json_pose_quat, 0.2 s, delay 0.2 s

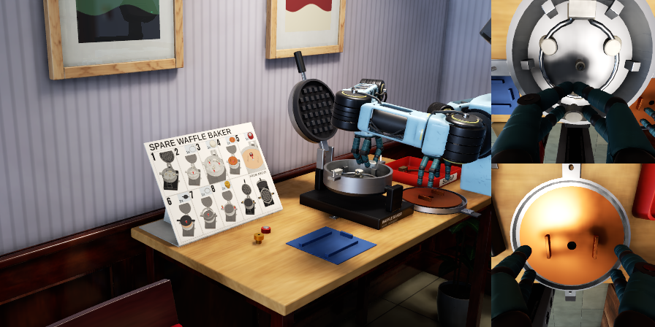R 359 -242 84, 0 0 -100, 1 -100 0, 104, tips 19 -60 131, 19 60 131, -19 60 131, -19 -60 131. L 465 9 173, 0 1 -100, -1 -100 -1, 0, tips 19 6 131, 19 -7 131, -19 -18 131, -19 20 131. Base. Camera -495 1502 664, 68 -68 -28, -71 -71 1
{"right": {"position": [0.359, -0.242, 0.084], "rotation": [0.001, 1.000, 0.003, 0.000], "gripper": 0.104, "thumb": [0.019, -0.060, 0.131], "index": [0.019, 0.060, 0.131], "middle": [-0.019, 0.060, 0.131], "ring": [-0.019, -0.060, 0.131]}, "left": {"position": [0.465, 0.009, 0.173], "rotation": [0.006, -1.000, 0.004, 0.000], "gripper": 0.000, "thumb": [0.019, 0.006, 0.131], "index": [0.019, -0.007, 0.131], "middle": [-0.019, -0.018, 0.131], "ring": [-0.019, 0.020, 0.131]}, "base": [0.000, 0.000, 0.000]}

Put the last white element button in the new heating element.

{"right": {"thumb": [0.019, -0.061, 0.131], "middle": [-0.019, 0.061, 0.131], "ring": [-0.019, -0.060, 0.132]}, "left": {"position": [0.460, -0.003, 0.141], "rotation": [0.002, -1.000, 0.004, -0.001], "thumb": [0.019, 0.003, 0.129], "index": [0.019, -0.003, 0.129], "middle": [-0.019, -0.014, 0.130], "ring": [-0.019, 0.016, 0.130]}}
